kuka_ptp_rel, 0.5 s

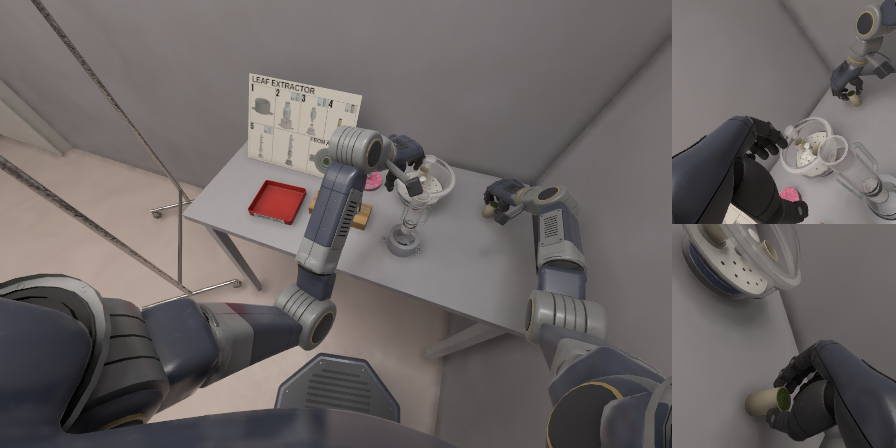R joints 36 50 -27 36 52 -44 -70, 682 -424 62, 25 -22 -94, 87 48 12, 24, tips 15 23 125, 21 62 127, 4 64 126, -12 55 122, -28 57 109. L joints -42 41 19 90 1 -77 -21, 555 -89 272, 26 -13 -96, -72 63 -28, 67, tips 15 -5 125, 21 -88 126, 4 -88 126, -12 -88 121, -27 -89 109. Torso joints 615. Base. Camera 105 8 704, 56 8 -83, 14 -99 0

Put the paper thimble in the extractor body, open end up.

R: PTP_REL {A1 2.16, A2 -1.30, A3 -1.29, A4 10.33, A5 -5.01, A6 -6.05, A7 8.04}
R: GRIP(9.2)
R: SET_thumb({thumb_x -0.2, thumb_y 1.1, thumb_z -0.7})
L: PTP_REL {A1 14.28, A2 1.30, A3 1.23, A4 -4.70, A5 12.95, A6 -2.66, A7 -24.32}
L: GRIP(67.6)
